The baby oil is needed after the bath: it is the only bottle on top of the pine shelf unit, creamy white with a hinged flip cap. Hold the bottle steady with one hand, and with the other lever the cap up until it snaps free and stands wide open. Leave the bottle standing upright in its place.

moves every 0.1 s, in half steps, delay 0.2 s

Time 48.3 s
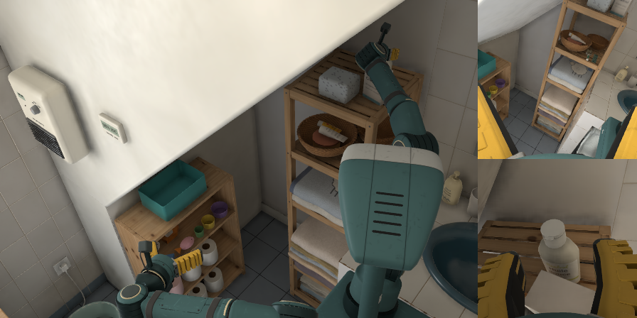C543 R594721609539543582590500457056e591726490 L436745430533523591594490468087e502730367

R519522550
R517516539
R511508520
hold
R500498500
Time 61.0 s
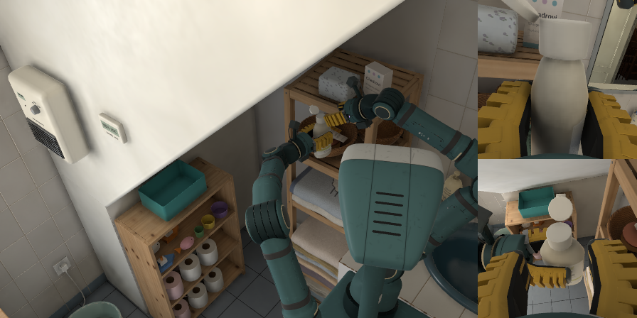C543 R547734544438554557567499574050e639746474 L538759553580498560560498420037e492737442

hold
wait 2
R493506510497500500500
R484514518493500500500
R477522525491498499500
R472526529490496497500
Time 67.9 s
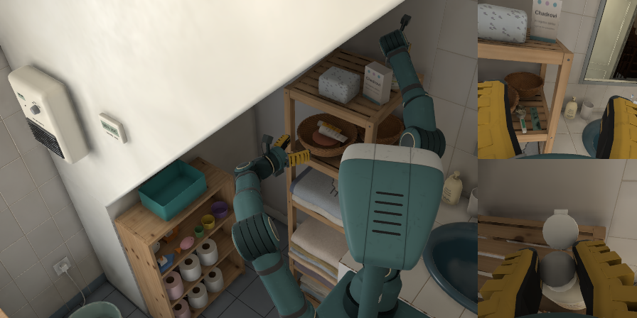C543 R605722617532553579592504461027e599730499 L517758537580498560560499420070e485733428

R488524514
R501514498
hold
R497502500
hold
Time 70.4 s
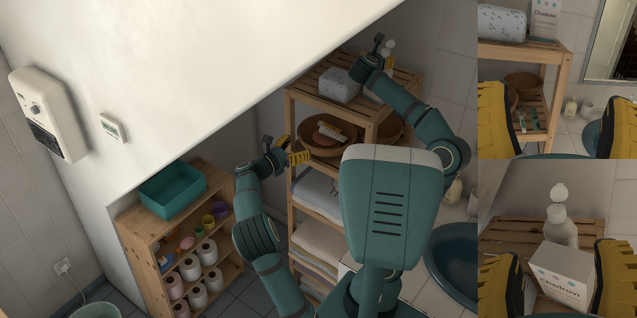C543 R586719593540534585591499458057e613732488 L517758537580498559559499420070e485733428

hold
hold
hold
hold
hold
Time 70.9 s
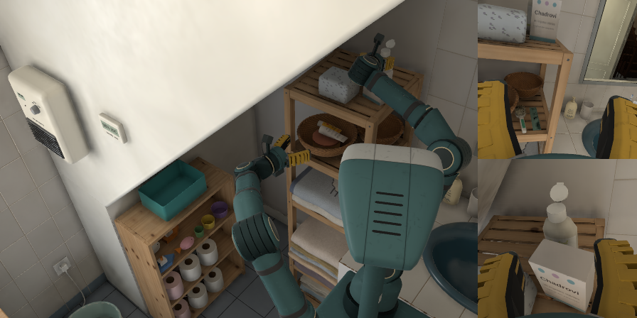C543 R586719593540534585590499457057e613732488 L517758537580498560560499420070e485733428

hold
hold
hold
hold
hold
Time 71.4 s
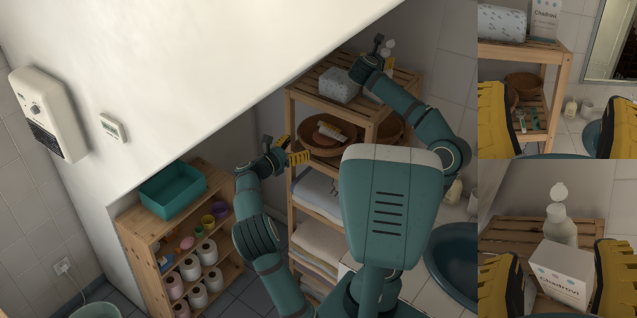C543 R586719593540535585590499457057e613732488 L517758537580498560560499420070e485733428

done
